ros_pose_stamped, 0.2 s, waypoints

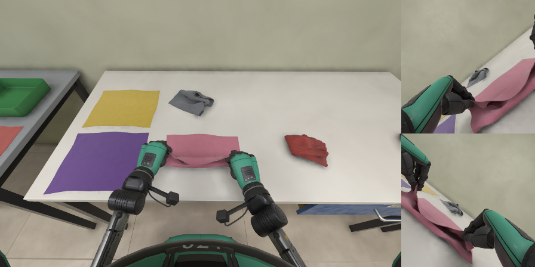R 379 -99 850, 64 14 -76, 74 16 65, 0, tips 14 45 125, 22 48 125, 4 50 127, -13 46 122, -28 49 109. L 409 116 858, 58 -13 -80, -79 16 -59, 0, tips 15 -45 125, 22 -53 126, 5 -50 126, -12 -47 122, -28 -49 109. Base. Head 0 49. Camera 104 0 1358, 61 0 -79, 0 -100 0
right_pose: {position: {x: 0.3793, y: -0.0986, z: 0.8495}, orientation: {x: 0.589, y: 0.730, z: 0.271, w: 0.216}}
right_gripper: {position: 0.0000}
right_thumb: {thumb_x: 0.0137, thumb_y: 0.0448, thumb_z: 0.1248}
right_index: {index_x: 0.0217, index_y: 0.0481, index_z: 0.1250}
right_middle: {middle_x: 0.0043, middle_y: 0.0503, middle_z: 0.1272}
right_ring: {ring_x: -0.0127, ring_y: 0.0465, ring_z: 0.1220}
right_little: {little_x: -0.0279, little_y: 0.0489, little_z: 0.1094}
left_pose: {position: {x: 0.4087, y: 0.1160, z: 0.8575}, orientation: {x: -0.600, y: 0.737, z: -0.245, w: 0.195}}
left_gripper: {position: 0.0000}
left_thumb: {thumb_x: 0.0153, thumb_y: -0.0446, thumb_z: 0.1249}
left_index: {index_x: 0.0223, index_y: -0.0527, index_z: 0.1264}
left_middle: {middle_x: 0.0051, middle_y: -0.0499, middle_z: 0.1259}
left_ring: {ring_x: -0.0124, ring_y: -0.0474, ring_z: 0.1220}
left_little: {little_x: -0.0276, little_y: -0.0492, little_z: 0.1093}
base: {forward: 0.0000, left: 0.0000, turn_left: 0.000}
head: {pan: 0.001, tilt: 0.850}

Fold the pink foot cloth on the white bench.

right_pose: {position: {x: 0.3792, y: -0.0990, z: 0.8531}, orientation: {x: 0.592, y: 0.731, z: 0.266, w: 0.211}}
right_thumb: {thumb_x: 0.0200, thumb_y: 0.0847, thumb_z: 0.1021}
right_index: {index_x: 0.0182, index_y: 0.0268, index_z: 0.1139}
right_middle: {middle_x: 0.0050, middle_y: 0.0350, middle_z: 0.1184}
right_ring: {ring_x: -0.0127, ring_y: 0.0464, ring_z: 0.1220}
right_little: {little_x: -0.0279, little_y: 0.0493, little_z: 0.1094}
left_pose: {position: {x: 0.4070, y: 0.1161, z: 0.8615}, orientation: {x: -0.602, y: 0.740, z: -0.234, w: 0.186}}
left_thumb: {thumb_x: 0.0207, thumb_y: -0.0853, thumb_z: 0.1018}
left_index: {index_x: 0.0181, index_y: -0.0262, index_z: 0.1132}
left_middle: {middle_x: 0.0049, middle_y: -0.0374, middle_z: 0.1192}
left_ring: {ring_x: -0.0125, ring_y: -0.0473, ring_z: 0.1220}
left_little: {little_x: -0.0276, little_y: -0.0494, little_z: 0.1093}
base: {forward: 0.0000, left: 0.0001, turn_left: 0.000}
